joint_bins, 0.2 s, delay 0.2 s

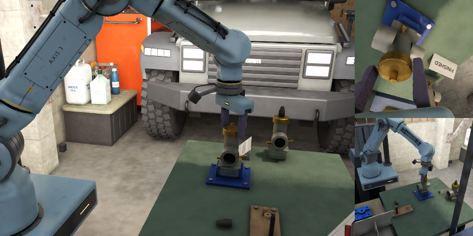R joints -26 33 9 89 -24 69 -25, 523 291 990, -1 0 -100, -68 73 0, 55. Torso joints 488. Camera 583 -531 1300, -21 92 -34, 97 23 0

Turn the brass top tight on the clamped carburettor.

144 127 147 133 117 127 55 193 128
